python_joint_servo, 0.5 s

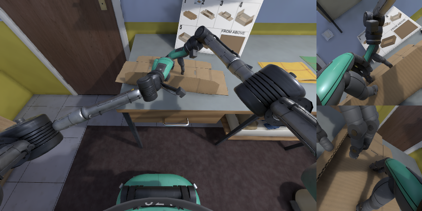R joints 81 10 -52 31 84 -68 -62, 692 -81 796, 1 2 -100, 35 94 2, 96, tips 14 -8 123, 21 105 124, 4 105 125, -13 107 121, -28 104 102. L joints 58 27 -68 106 -11 -53 67, 597 -51 861, 58 -21 -79, -74 28 -62, 36, tips 15 -21 124, 21 -71 125, 4 -71 126, -13 -72 122, -27 -74 110. Torso joints 183. Base. Head 0 44. Camera 165 1 1218, 57 0 -82, 0 -100 0
right.servo_j([1.415, 0.176, -0.903, 0.549, 1.462, -1.190, -1.078])
right.gripper.move(0.096)
right.move_thumb(0.014, -0.008, 0.123)
right.move_index(0.021, 0.105, 0.124)
right.move_middle(0.004, 0.105, 0.125)
right.move_ring(-0.013, 0.107, 0.121)
right.move_little(-0.028, 0.104, 0.102)
left.servo_j([1.014, 0.474, -1.192, 1.854, -0.193, -0.930, 1.166])
left.gripper.move(0.036)
left.move_thumb(0.015, -0.021, 0.124)
left.move_index(0.021, -0.071, 0.125)
left.move_middle(0.004, -0.071, 0.126)
left.move_ring(-0.013, -0.072, 0.122)
left.move_little(-0.027, -0.074, 0.110)
torso.move(0.183)
base.move(0.000, 0.000, 0.000)
head.move(0.001, 0.767)

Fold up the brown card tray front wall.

right.servo_j([1.410, 0.169, -0.899, 0.525, 1.468, -1.185, -1.096])
right.move_thumb(0.019, -0.008, 0.123)
right.move_index(0.021, 0.106, 0.125)
right.move_middle(0.004, 0.107, 0.125)
right.move_ring(-0.013, 0.106, 0.121)
right.move_little(-0.028, 0.104, 0.103)
left.servo_j([1.023, 0.426, -1.187, 1.737, -0.206, -0.858, 1.172])
left.gripper.move(0.034)
left.move_thumb(0.015, -0.023, 0.124)
left.move_little(-0.027, -0.074, 0.109)
